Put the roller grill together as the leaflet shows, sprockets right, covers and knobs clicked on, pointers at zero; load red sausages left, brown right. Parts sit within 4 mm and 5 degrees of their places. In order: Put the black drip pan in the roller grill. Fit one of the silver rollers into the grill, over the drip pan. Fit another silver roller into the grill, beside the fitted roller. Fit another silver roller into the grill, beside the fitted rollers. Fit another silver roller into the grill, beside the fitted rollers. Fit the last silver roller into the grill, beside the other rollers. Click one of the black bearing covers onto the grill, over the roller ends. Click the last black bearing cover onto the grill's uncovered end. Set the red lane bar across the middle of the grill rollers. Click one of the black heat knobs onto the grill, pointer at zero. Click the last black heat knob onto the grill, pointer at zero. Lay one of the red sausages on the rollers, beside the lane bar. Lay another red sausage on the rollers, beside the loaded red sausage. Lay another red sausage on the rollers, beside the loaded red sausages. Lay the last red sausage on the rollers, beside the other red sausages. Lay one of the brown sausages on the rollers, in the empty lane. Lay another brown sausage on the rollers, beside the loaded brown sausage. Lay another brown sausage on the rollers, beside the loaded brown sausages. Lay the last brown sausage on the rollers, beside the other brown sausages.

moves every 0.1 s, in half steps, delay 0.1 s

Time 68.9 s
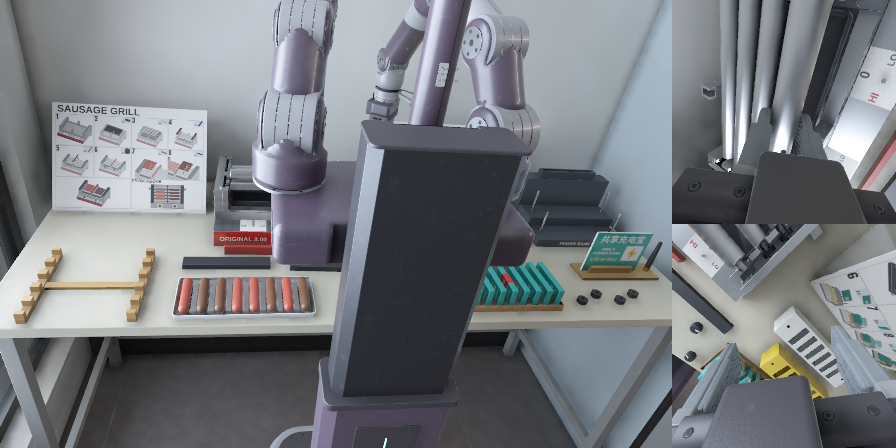C532 R540627561500600500538500592094e559520515 L487651556493585552512552416027e491534512

L499498498
hold
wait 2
L499520496
L497540497
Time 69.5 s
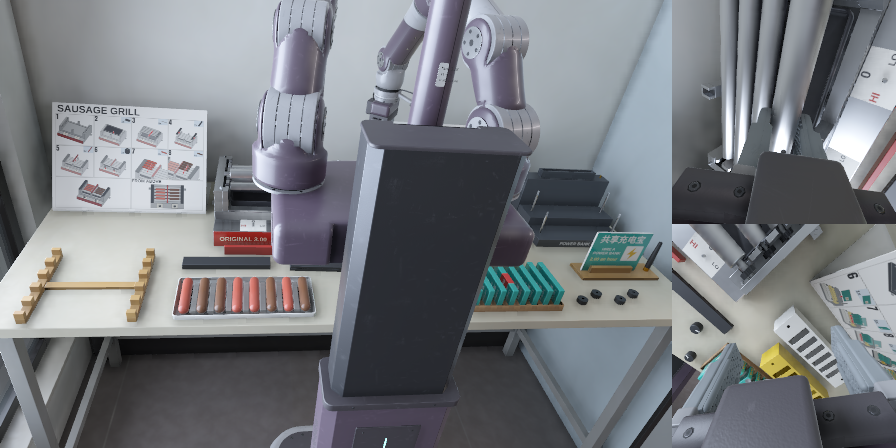C532 R540627561500600500538500592094e559520515 L487651556493585552512552416027e491536513

L497554497501498502500
L497552499
L501544496
L501534497
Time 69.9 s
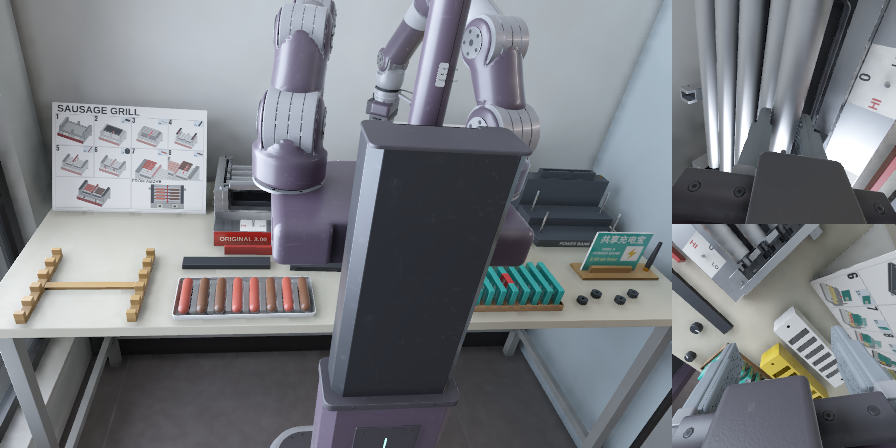C532 R540627561500600500538500592094e559520515 L487663556492585552513552416027e491546517

L501518497
hold
L499500498
hold
